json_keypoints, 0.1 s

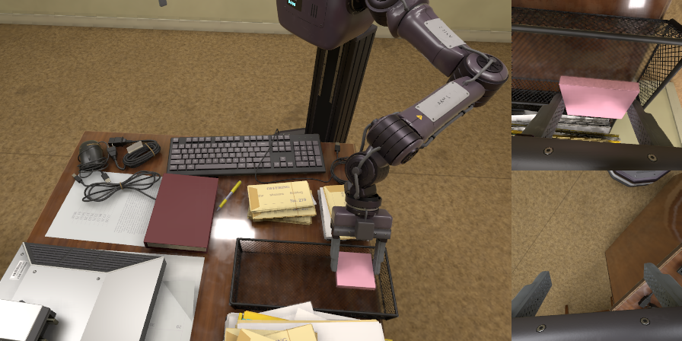R 443 -319 310, 0 0 -100, 0 100 0, 110. L 549 575 86, 42 41 -81, -70 72 0, 75. Camera 932 691 790, -43 -48 -76, -75 66 1
{"right": {"points": [443.0, -318.5, 429.8, 442.7, -383.6, 309.8, 442.7, -253.6, 309.7]}, "left": {"points": [499.1, 525.3, 183.0, 516.1, 608.8, 86.1, 582.6, 540.8, 85.8]}}

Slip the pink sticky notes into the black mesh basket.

{"right": {"points": [442.6, -318.5, 429.9, 442.5, -383.6, 309.9, 442.5, -253.6, 309.8]}, "left": {"points": [498.4, 525.0, 165.8, 516.9, 607.0, 68.8, 580.5, 541.8, 68.6]}}
